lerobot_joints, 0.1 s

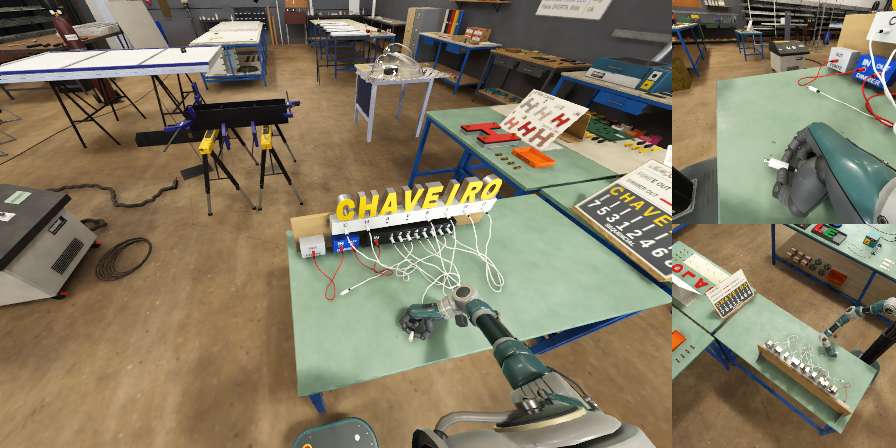R joints 2 40 -9 58 95 -79 -69, 332 -314 -3, -41 38 -83, 67 74 1, 0, tips 18 34 106, 19 55 107, 7 44 71, -10 40 63, -21 39 57. Torso joints 892. Base. Head -11 46. Camera 130 -21 795, 68 -14 -72, -20 -98 0
{"j1.pos": 1.7, "j2.pos": 40.0, "j3.pos": -8.6, "j4.pos": 58.0, "j5.pos": 95.2, "j6.pos": -79.2, "j7.pos": -69.3, "grip.pos": 0, "thumb_x.pos": 17.6, "thumb_y.pos": 34.1, "thumb_z.pos": 105.9, "index_x.pos": 18.7, "index_y.pos": 55.5, "index_z.pos": 107.2, "middle_x.pos": 6.7, "middle_y.pos": 43.6, "middle_z.pos": 71.1, "ring_x.pos": -10.0, "ring_y.pos": 39.9, "ring_z.pos": 63.2, "little_x.pos": -20.8, "little_y.pos": 39.1, "little_z.pos": 57.0, "t1.pos": 892.5, "forward.pos": 0.0, "left.pos": 0.0, "turn_left.pos": 0.0, "pan.pos": -11.5, "tilt.pos": 45.8}

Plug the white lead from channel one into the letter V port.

{"j1.pos": 1.9, "j2.pos": 39.9, "j3.pos": -8.8, "j4.pos": 57.6, "j5.pos": 95.2, "j6.pos": -79.5, "j7.pos": -69.0, "grip.pos": 0, "thumb_x.pos": 18.6, "thumb_y.pos": 42.1, "thumb_z.pos": 102.9, "index_x.pos": 19.5, "index_y.pos": 49.4, "index_z.pos": 104.0, "middle_x.pos": 6.7, "middle_y.pos": 43.6, "middle_z.pos": 68.1, "ring_x.pos": -10.0, "ring_y.pos": 40.1, "ring_z.pos": 61.1, "little_x.pos": -20.1, "little_y.pos": 40.1, "little_z.pos": 54.4, "t1.pos": 892.4, "forward.pos": 0.1, "left.pos": 0.0, "turn_left.pos": 0.0, "pan.pos": -11.4, "tilt.pos": 45.8}
